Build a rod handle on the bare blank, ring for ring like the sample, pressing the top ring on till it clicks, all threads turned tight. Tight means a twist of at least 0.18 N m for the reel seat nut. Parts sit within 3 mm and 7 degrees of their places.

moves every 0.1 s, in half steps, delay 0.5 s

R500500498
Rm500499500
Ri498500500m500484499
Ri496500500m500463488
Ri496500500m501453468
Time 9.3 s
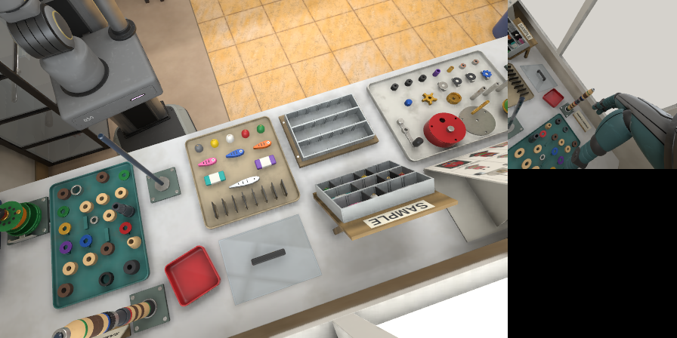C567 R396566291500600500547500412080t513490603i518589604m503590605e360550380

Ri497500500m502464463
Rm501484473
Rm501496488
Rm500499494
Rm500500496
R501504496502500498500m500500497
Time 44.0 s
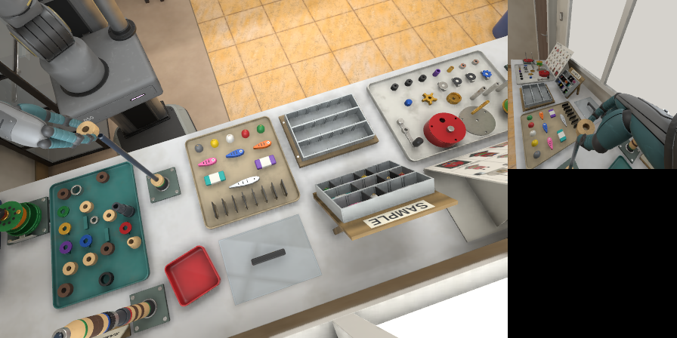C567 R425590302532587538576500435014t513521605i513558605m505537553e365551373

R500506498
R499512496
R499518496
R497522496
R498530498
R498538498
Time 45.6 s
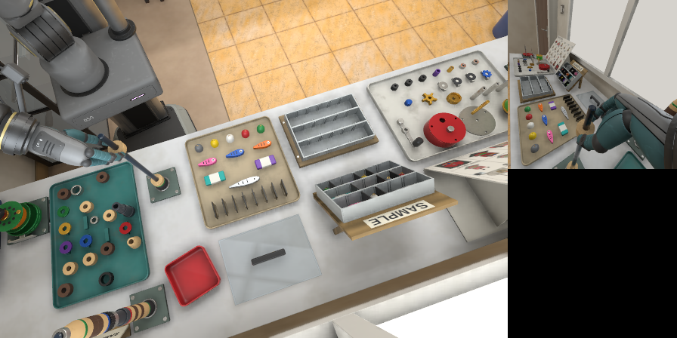C567 R427611302532587538577500436014t513521605i513558605m505537553e368552371

R498596500
R498568500500502500500
R500538500
R500520498t500508498i501493499
Rt500503500i500498500
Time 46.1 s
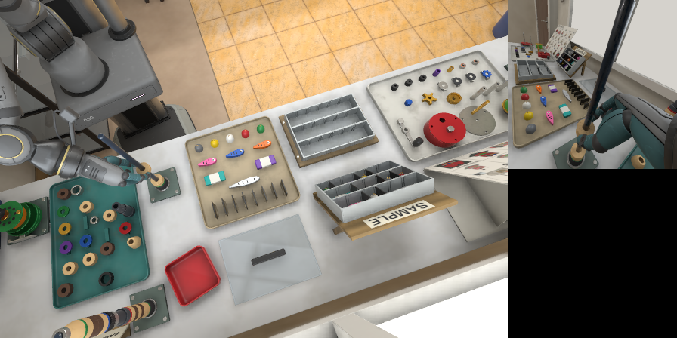C567 R427638302532587538577500436014t513520605i513557605m505537553e378556363

Rt500499500i500501500
R500500500t500499500
Rt500498500i500502500
Rt500498500i500502500
Rt500495500i500505500m500500501
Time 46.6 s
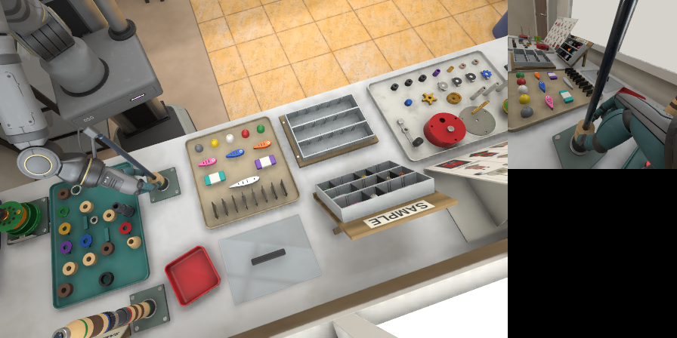C567 R426652302532587538576500435014t513521605i513558605m505537553e382561356

Ri500504500m500499505
Rt500497500m500499506
R497498496m500499506
R489496488i500501500m500500504
R478490474m500500503
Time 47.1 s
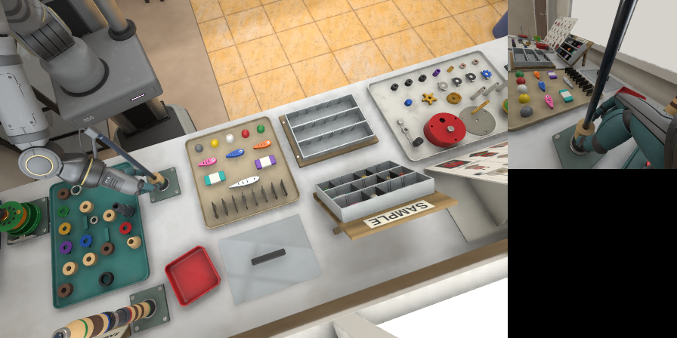C567 R427652302532587538576500435018t513518605i513560605m505537553e382561356

R459476449
R445460427
R433446409500498500500
R427440400
R424454393e492540440
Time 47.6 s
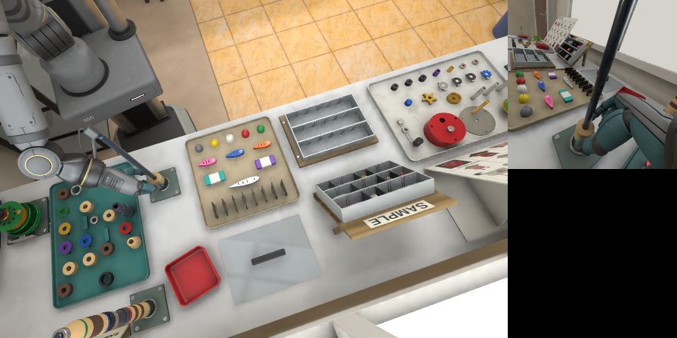C567 R426652301532587538576500435023t513514605i513564605m505536560e382561356

R421474389e492554426
R423512391
R426544396500498500500
R432570403
R438580412
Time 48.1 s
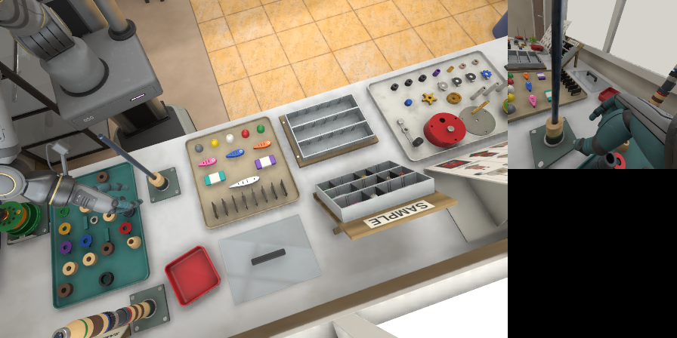C567 R417644288532587538577500436024t513514605i513565605m505536562e380563351

R450572430
R464554450
R478532472
hold
R497506495
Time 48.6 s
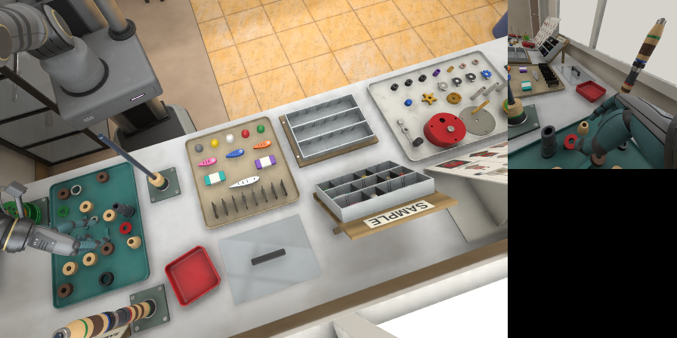C567 R402646267531587539577500437024t513514605i513565605m505536562e378577335

hold
hold
hold
R503504505
R508508511
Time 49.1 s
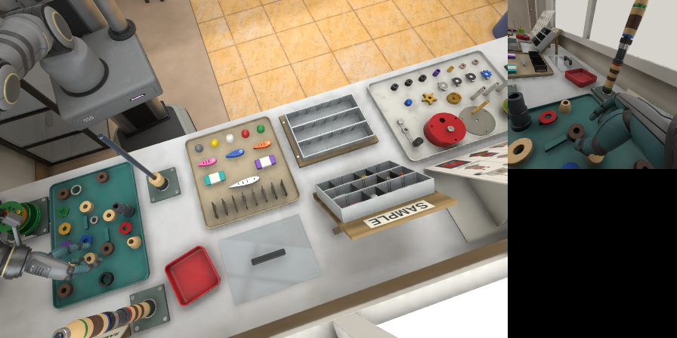C567 R395656258532586539578500437024t513514605i513565605m505536562e372590326

R513518516
R518526519
R514530518
R508528511t500504500i500497500
R503520505t500506500i500495500
Rt500506500i500495500
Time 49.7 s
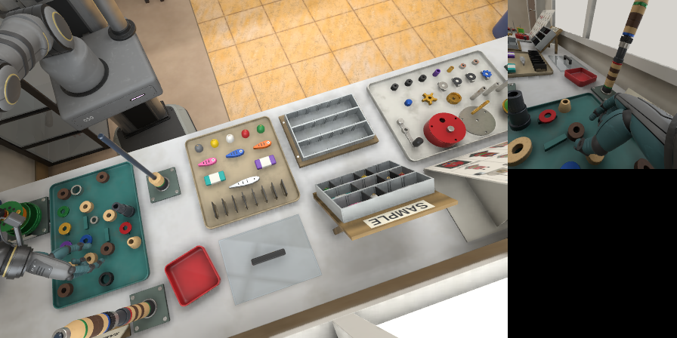C567 R395657258532587539577500437024t513514605i513565605m505536562e372589326

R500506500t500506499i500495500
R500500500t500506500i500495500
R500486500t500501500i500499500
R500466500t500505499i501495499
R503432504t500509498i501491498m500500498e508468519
